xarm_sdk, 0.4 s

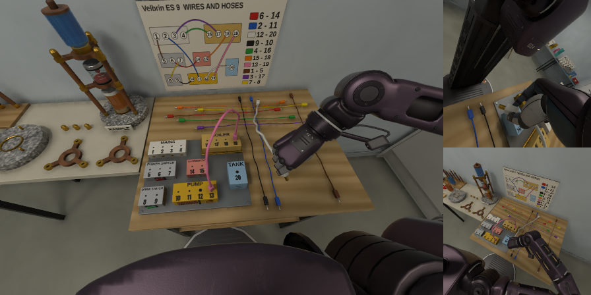R 271 -167 167, 6 3 -100, -49 87 0, 3, tips 13 28 104, 13 50 105, 6 38 52, -9 35 47, -18 35 43. Base. Head -5 57. Camera 120 -8 518, 54 -4 -84, -8 -100 0
arm.set_servo_cartesian([270.8, -167.3, 167.2, -179.8, 4.0, -151.0])
arm.set_gripper_position(36)
arm.move_thumb(12.6, 27.8, 104.4)
arm.move_index(13.3, 49.6, 105.4)
arm.move_middle(5.7, 37.9, 52.3)
arm.move_ring(-8.8, 35.2, 47.4)
arm.move_little(-18.3, 34.7, 42.9)
base.move(0.0, 0.0, 0.0)
head.move(-4.8, 57.3)

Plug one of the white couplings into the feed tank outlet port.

arm.set_servo_cartesian([284.1, -139.5, 187.7, -180.2, 19.4, -141.1])
arm.set_gripper_position(0)
arm.move_thumb(14.6, 46.3, 97.3)
arm.move_index(16.3, 32.2, 97.9)
arm.move_middle(5.6, 37.9, 52.2)
arm.move_ring(-9.0, 35.3, 47.3)
arm.move_little(-18.0, 34.7, 42.7)
base.move(-0.2, 0.2, 0.0)
head.move(-4.9, 57.2)
